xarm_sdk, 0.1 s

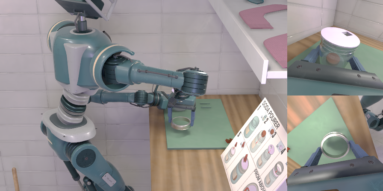R 347 -256 71, 0 1 -100, -60 80 1, 88. L 496 -62 48, 94 -24 -25, -25 -97 -1, 84. Base. Camera -696 -1532 961, 50 75 -42, 83 -56 -1
right.set_servo_cartesian([346.8, -255.8, 71.3, 179.7, 0.3, -143.1])
right.set_gripper_position(678)
left.set_servo_cartesian([496.0, -62.3, 47.6, -178.2, -75.5, -16.4])
left.set_gripper_position(651)
base.move(0.0, 0.0, 0.0)

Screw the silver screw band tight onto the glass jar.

right.set_servo_cartesian([374.9, -219.3, 113.3, 179.7, 0.3, -145.1])
right.set_gripper_position(574)
left.set_servo_cartesian([496.1, -62.3, 47.7, -178.2, -75.5, -16.5])
left.set_gripper_position(572)
base.move(-0.2, 0.0, 0.0)
